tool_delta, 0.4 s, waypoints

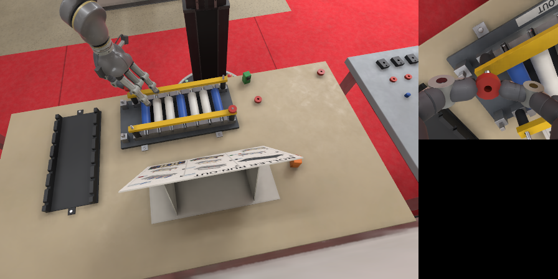R -312 629 518, 5 100 -3, 92 -5 -38, 22, tips 0 -24 157, 30 95 177, 0 21 159, -30 94 176. Base. Camera 1594, -3 90 44, 100 3 0

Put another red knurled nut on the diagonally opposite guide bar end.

R499501511501502500485t500508497i500500500m500485493r500500500 B500500500
